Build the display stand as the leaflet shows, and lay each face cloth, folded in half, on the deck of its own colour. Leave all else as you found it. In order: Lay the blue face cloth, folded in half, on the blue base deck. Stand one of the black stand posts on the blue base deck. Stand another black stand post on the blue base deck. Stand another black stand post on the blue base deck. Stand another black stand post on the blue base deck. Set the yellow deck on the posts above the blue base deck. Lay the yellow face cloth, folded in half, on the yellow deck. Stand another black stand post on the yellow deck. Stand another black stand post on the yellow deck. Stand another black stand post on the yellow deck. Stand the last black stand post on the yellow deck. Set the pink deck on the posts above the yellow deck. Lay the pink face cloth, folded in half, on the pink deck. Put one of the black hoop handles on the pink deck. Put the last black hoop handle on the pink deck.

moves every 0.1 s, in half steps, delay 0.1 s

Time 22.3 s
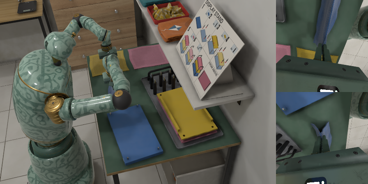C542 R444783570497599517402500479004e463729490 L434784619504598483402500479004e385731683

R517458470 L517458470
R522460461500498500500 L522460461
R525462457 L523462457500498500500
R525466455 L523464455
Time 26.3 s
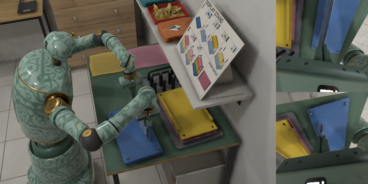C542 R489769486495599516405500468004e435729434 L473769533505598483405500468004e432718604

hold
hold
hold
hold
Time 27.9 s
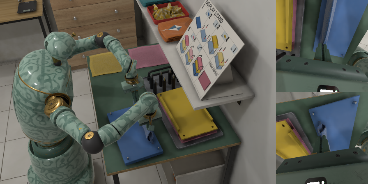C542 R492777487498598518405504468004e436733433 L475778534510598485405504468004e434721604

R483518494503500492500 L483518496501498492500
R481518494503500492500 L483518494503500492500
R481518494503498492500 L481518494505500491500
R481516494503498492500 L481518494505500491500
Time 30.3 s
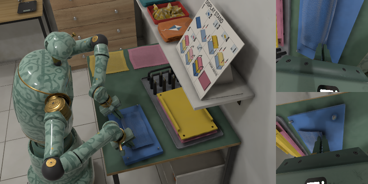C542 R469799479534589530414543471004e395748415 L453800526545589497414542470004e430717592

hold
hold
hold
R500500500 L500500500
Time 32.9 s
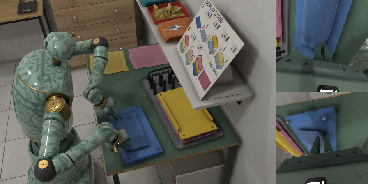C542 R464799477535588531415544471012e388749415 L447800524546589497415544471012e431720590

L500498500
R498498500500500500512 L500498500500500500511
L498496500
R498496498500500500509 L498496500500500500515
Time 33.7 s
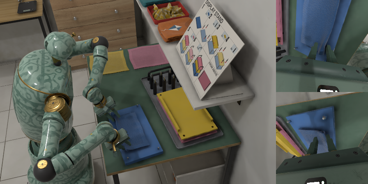C542 R463797477534589530415543471029e388749415 L446797523545589497414543471028e430719590

R492478497498500504500 L490478497498500504500
R490476497499500506500 L490476497498500504500
R492474499499500506500 L492474499497500506500
R498470500497500506504 L496470500497500508504
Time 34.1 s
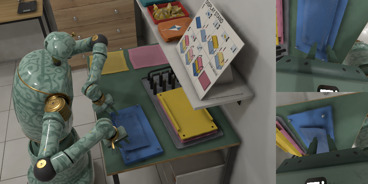C542 R461792476531591529413539470032e388748415 L444793523542591496413539470031e430717592

R504464502495500513500 L504464502495500513500
R508460503494500517500 L508460503494500517500
R513456505494500519500 L513456505494500519500
R515454506494500519504 L513454507494500519504
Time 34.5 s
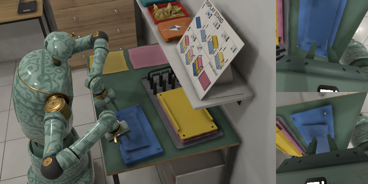C542 R461785477523594526410531469036e395746415 L445786523534594493410530469035e430715597

R513458507494500517500 L513458507494500517500
R511464505494500515500 L511464505496500515500
R508474503497500510500 L506474501497500510500
R504484502499500506500 L502486502499500506500
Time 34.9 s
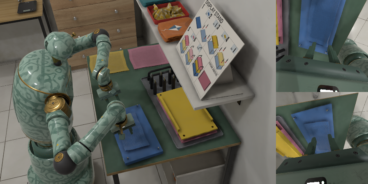C542 R464776478510597522407517468040e408742418 L448776524521597489407517468039e431715602

L500494500
R500498500 L500496500
R500498500
hold
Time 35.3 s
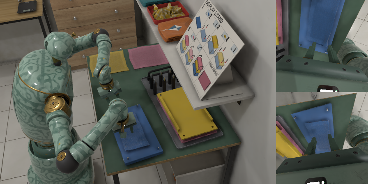C542 R465774478507597521406514468040e411742419 L449775524518598488406514468039e431715603

L500500502
R501498506498496498500 L499498510498496500500
R504498514496492498500 L500498522498492500500
R509496527494486499500 L503496542496488500500
R514494539490480497500 L503492560494482501500
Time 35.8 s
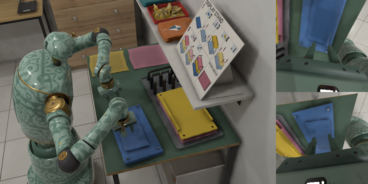C542 R466773479507598520407514465040e413741419 L449774527519597488407514465039e431714605

R520492550487474495500e562478529 L505490578492476501500
R522490556487470495500e565472537 L506492588492472501500
R522490556485468496500 L506492590492472501500
R520492556485470496500 L504490590492472501500
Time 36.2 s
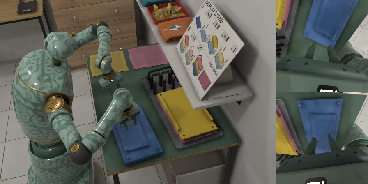C542 R470772490507599512416512447040e426737426 L450773543521597486415511449039e429712622

R520490556487470495500 L504490590492472501500
R522490556487470495500 L506490590492472503500
R522490556485470496500 L506490590492472503500
R524490556485468496500 L504492590492472501500
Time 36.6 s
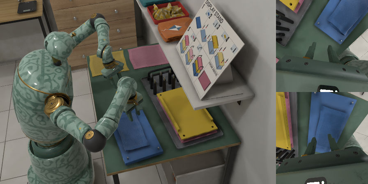C542 R475770502508600503432508427040e439731437 L452771563523596484428506431039e423711642

R523490558487468495500 L504492588492472501500
R521494560487470493500 L504492586494474501500
R522500568491470491500 L503494582496474498500
R520502574497468488500 L501496576498476496500
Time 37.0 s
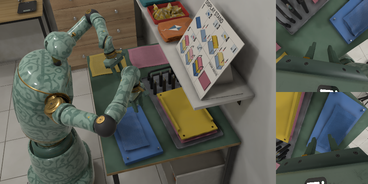C542 R480769515512599495451501413040e449725451 L453769583526595483444501417039e412713659

R519506578499468488500 L500496572500478496500
R517508583501468488500 L500498568500478496500
R518510585501468488500 L498500569500478496500
R518510585501468488500 L498498569500478496500
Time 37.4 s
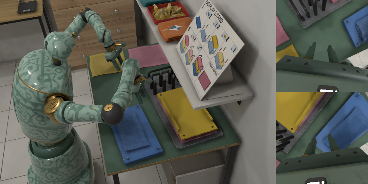C542 R485770533521598496474502403040e456724465 L453769599532594487460500408039e401715670

R518510585501468488500 L498498569500478496500
R517510583501468488500 L498498569500478496500
R518508585501468488500 L500498570500476496500
R518508585500468486500 L500498570499478494500
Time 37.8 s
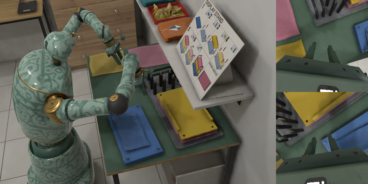C542 R489773552530595502499502400040e460724479 L453769615536593491476500403039e390719678

R517508583500468486500 L498498569499478494500
R515508579501468488500 L497498565500478496500
R514506567501474490500 L498498555500482496500
R512506553501480492500e504520536 L497500543500486498500
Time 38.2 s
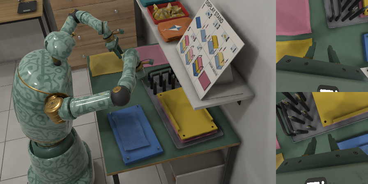C542 R493775570537592510524501403040e462726493 L453769630541591497493500400039e380724683

R508504535501486494500e503516524 L497500528500490498500
R504502520502492498500 L500498516
R501496508502496498500 L499496506502498500500
R500498502 L498498502
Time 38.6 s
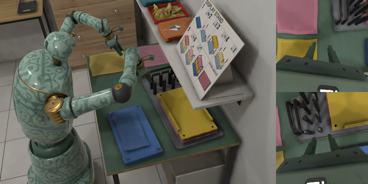C542 R495776579539591514535500406040e462728499 L453769637542591500500500400039e376726685

hold
hold
R500502500
R502508502
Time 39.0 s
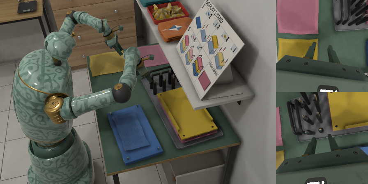C542 R495776579540591515535500406040e462728499 L453769637542591501501501400039e376726685

R508518503
R511524505
R513528505
R513528505
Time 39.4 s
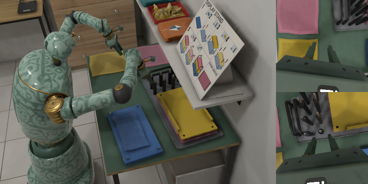C542 R496779580540591515535500406040e462731500 L453769637542591501501501400039e376726685

R513530505
R515528504
R515528506
R513528507
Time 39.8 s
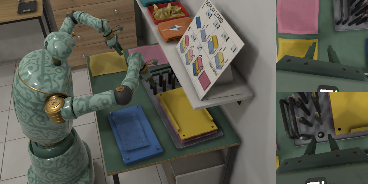C542 R500787581540591515535500406040e463735502 L453769637542591501501501400039e376726685

R511526505
R510524503
R508520503
R506516503
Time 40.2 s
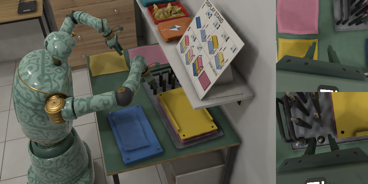C542 R503793583540591515535500406040e463739504 L453769637542591501501501400039e376726685

R504508502
R502504500
hold
hold
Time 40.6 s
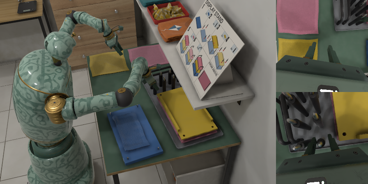C542 R504795583540591515535500406040e463741505 L453769637542591501501501400039e376726685

hold
R498498500500500500461
hold
hold
hold
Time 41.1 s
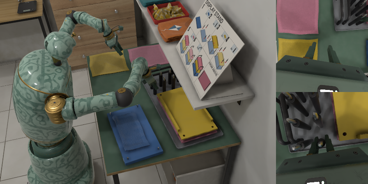C542 R504796583540591515535500406021e463741505 L453769637542591501501501400039e376726685

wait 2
R498492498
R496486498
R494478497
R489470493
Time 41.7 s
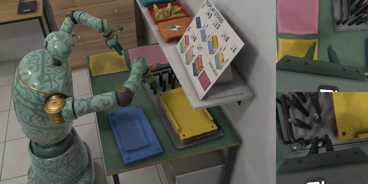C542 R504794583540591515535500406021e463740505 L453769637542591501501501400039e376726685

R480464486500502500500
R474462481500504500500
R467460476500506502500
R465458472500506500500e499476470
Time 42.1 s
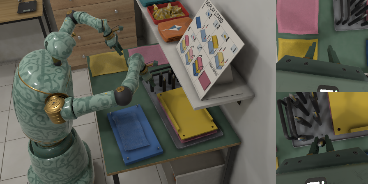C542 R500787580540590515534500406021e463735501 L453769637542591501501501400039e376726685

R466462466500506500500
R469466459500508500500
R482476444498510502500
R494484426498512502500
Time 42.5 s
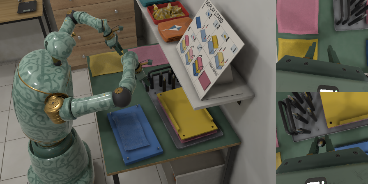C542 R493779573541590513529501404021e462729494 L453769637542591501501500400039e376726685

R502492413500514500500
R508496407500516500500
R509496404498516502500
R510496406498514500500
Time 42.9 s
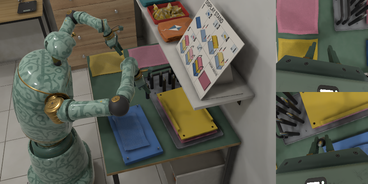C542 R493777552542591508517501402021e461727478 L453769637542591501501500400039e376726685

R509498404500514500500e478510426
R509498404500516500500
R509498404500516500500
R510496406498516500500
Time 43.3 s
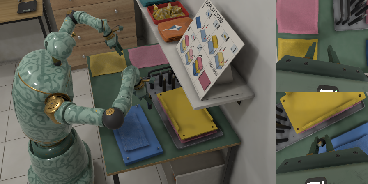C542 R496776531542590503506501400021e455728461 L453769637542591501501500400039e376726685

R510500408498514500500
R510502410500514500500
R510506412500514500500
R508510415498512500500
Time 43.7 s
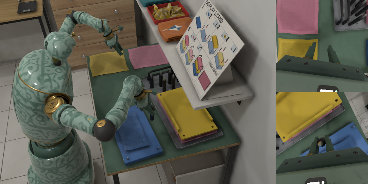C542 R498777511542591499495501400021e447730446 L453769637542591501501500400039e376726685

R509514416498510500500
R511514418500512500500
R509512420500512500500
R508510427498510500500
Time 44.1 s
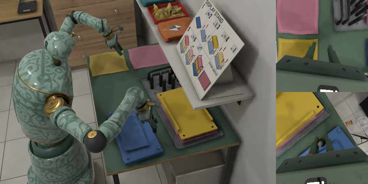C542 R501780492542591495486501401021e438734436 L453769637542591501501500400039e376726685

R509508437498508500500
R508508447500508500500
R505506457500506498500
R502504466500504498500
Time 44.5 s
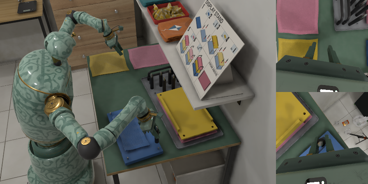C542 R503782479541591492480500402021e432737430 L453769637542591501501501400039e376726685

R502502478500504500500
R501500488
hold
R498498498
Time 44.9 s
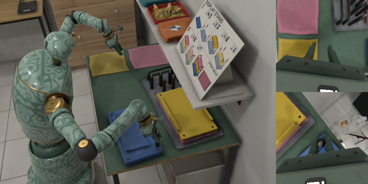C542 R503783474541591491478500402021e429738428 L453769637542591501501501400039e376726685

hold
hold
R500500500
R502504500
R502506500
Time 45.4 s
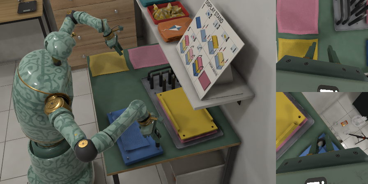C542 R503783474541591491478500402021e429738428 L453769637542591501501501400039e376726685

R500506500
R500508500
R500508500
R500508500
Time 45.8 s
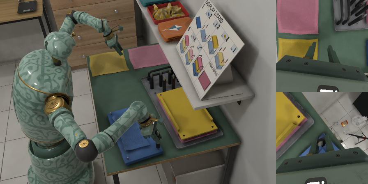C542 R504785474541591491479500402021e429738428 L453769637542591501501501400039e376726685

R500508500
R498508500
R498508500
R498506500
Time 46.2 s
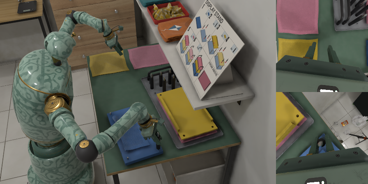C542 R504787474541591491478500402021e430739428 L453769637542591501501501400039e376726685

hold
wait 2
R500500498
R500502498
R498504500
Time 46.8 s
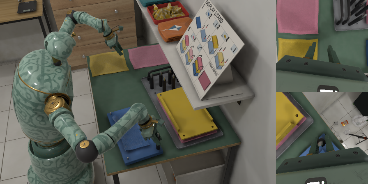C542 R504788474541591491478500402021e430739428 L453769637542591501501501400039e376726685

R498506500
R500506500
R500506500
R498506500
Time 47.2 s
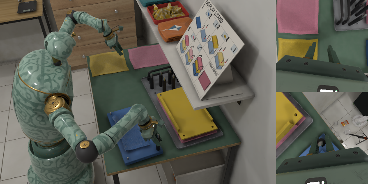C542 R504790474541591491478500402021e430740428 L453769637542591501501501400039e376726685

R500506500
R500506500
R500508500
hold
